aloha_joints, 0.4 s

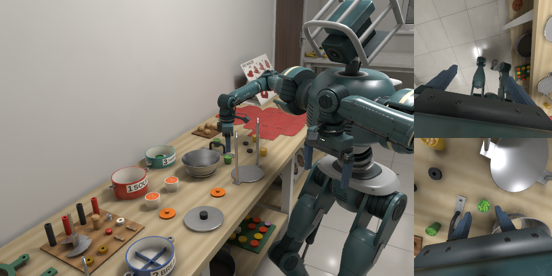R joints 103 120 -114 134 -103 86 -131, 207 -447 884, -1 0 -100, 56 83 0, 53. L joints 103 49 -79 130 -70 100 -97, 314 161 1061, 0 0 -100, 0 -100 0, 110. Torso joints 383. Base. Camera 977 671 1526, -47 -79 -40, -85 53 -5
[1.797, 0.861, -1.385, 2.270, -1.223, 1.743, -1.687, 1.00, 1.800, 2.100, -1.983, 2.333, -1.801, 1.504, -2.285, 0.48, 0.383, 0.000, 0.000, 0.000]

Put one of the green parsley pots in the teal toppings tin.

[1.798, 0.861, -1.385, 2.270, -1.223, 1.743, -1.687, 1.00, 1.781, 2.072, -2.048, 2.302, -1.835, 1.429, -2.268, 0.48, 0.383, 0.000, 0.000, 0.000]
